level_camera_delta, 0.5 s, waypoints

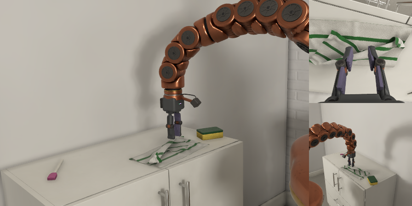R 54 367 1254, -1 100 0, -57 -1 -82, 31. Camera 449, -1 20 98, 100 5 0

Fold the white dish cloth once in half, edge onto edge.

R552520560500434496500
